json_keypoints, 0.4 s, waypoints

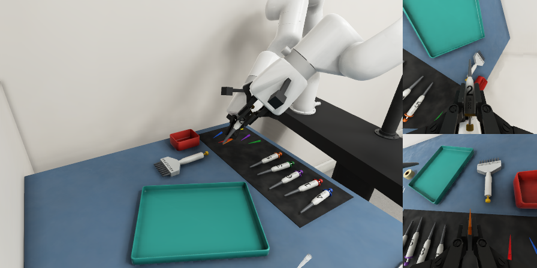R 617 -16 81, 63 39 -67, 27 -92 -28, 6. L 642 98 188, 60 -22 -77, 63 -47 62, 15. Camera 970 611 464, -32 -81 -49, -93 36 1
{"right": {"points": [541.2, -62.5, 162.1, 613.3, -4.1, 84.9, 620.2, -27.7, 77.7]}, "left": {"points": [570.2, 123.9, 280.8, 653.1, 89.5, 199.3, 631.3, 105.7, 177.7]}}

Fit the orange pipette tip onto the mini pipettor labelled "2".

{"right": {"points": [626.6, -34.2, 185.4, 685.6, 37.8, 109.0, 685.4, 22.0, 96.7]}, "left": {"points": [570.4, 124.0, 280.7, 648.7, 92.9, 194.6, 636.1, 102.3, 182.2]}}
